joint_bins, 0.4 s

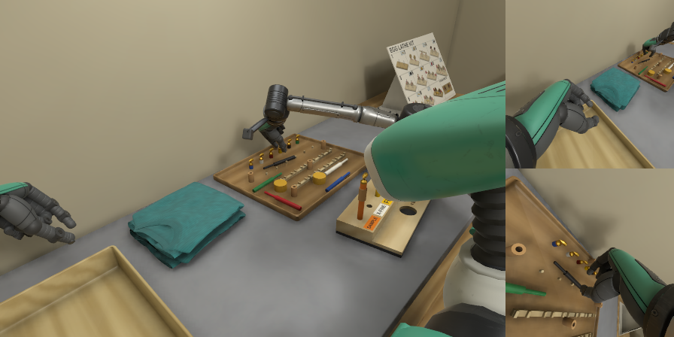R joints 123 30 -88 66 52 -90 34, 743 -264 69, -9 -46 -88, 98 -19 -1, 13, tips 15 27 125, 15 67 126, 7 43 74, -10 40 66, -21 39 60. L joints 125 63 -71 64 121 -88 2, 615 343 192, -19 -54 -82, -94 35 -1, 11, tips 15 -28 125, 15 -65 125, 6 -44 74, -10 -40 66, -22 -39 60. Torso joints 73. Base. Camera 122 386 489, 66 -57 -48, -68 -73 -7

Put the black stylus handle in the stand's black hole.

127 128 128 128 128 129 128 37 128 128 128 128 128 128 128 128 128 128 128 128 128 128 128 128 128 128 128 128 128 128 29 128 128 128 128 128 128 128 128 128 128 128 128 128 128 128 128 128 128 128
